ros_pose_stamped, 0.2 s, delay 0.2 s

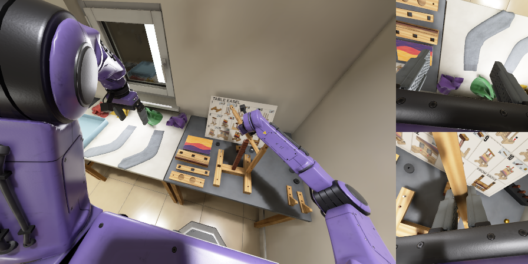R 651 -123 241, 54 -5 -84, 53 -76 39, 19. L 447 370 404, 0 0 -100, 0 100 0, 94. Base. Camera 125 18 788, 63 15 -77, 23 -97 0
right_pose: {position: {x: 0.6509, y: -0.1225, z: 0.2413}, orientation: {x: 0.901, y: 0.327, z: 0.258, w: 0.124}}
right_gripper: {position: 0.0190}
left_pose: {position: {x: 0.4466, y: 0.3696, z: 0.4042}, orientation: {x: 0.000, y: 1.000, z: 0.000, w: 0.000}}
left_gripper: {position: 0.0940}
base: {forward: 0.0000, left: 0.0000, turn_left: 0.000}

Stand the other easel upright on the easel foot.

right_pose: {position: {x: 0.6219, y: -0.0206, z: 0.2737}, orientation: {x: 0.942, y: 0.117, z: 0.304, w: 0.078}}
right_gripper: {position: 0.0002}
left_pose: {position: {x: 0.4467, y: 0.3698, z: 0.4042}, orientation: {x: 0.000, y: 1.000, z: 0.000, w: 0.000}}
